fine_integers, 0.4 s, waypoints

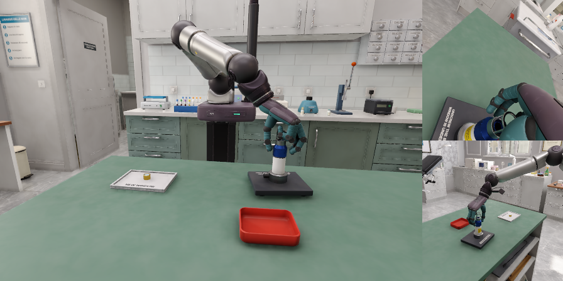R 605 212 957, -1 -1 -100, 17 99 -1, 44, tips 15 17 124, 24 76 125, 7 76 125, -10 40 64, -22 39 57. Camera 1222 88 1131, -96 -11 -25, -11 99 1
60547,21201,95736,-2683,-31252,200,4433,1492,1657,12440,2395,7602,12498,657,7579,12480,-999,4017,6399,-2187,3901,5688

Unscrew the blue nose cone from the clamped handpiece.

60538,21103,95655,-15231,-27456,77,4388,1489,1714,12442,2375,7553,12492,654,7586,12477,-1000,4018,6536,-2079,3901,5906
